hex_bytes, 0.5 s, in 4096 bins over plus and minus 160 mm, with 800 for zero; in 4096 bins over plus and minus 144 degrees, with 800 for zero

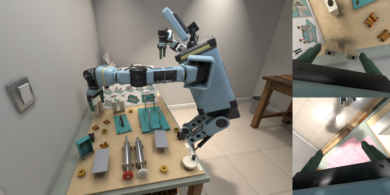R 146 215 1319, 0 100 0, -36 0 -93, 110. L -337 431 801, 0 100 0, -26 0 -97, 110. Base. Camera 1359, -1 43 90, 100 3 0

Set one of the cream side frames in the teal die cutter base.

8008008008008008000008008008008008008005EB800800800
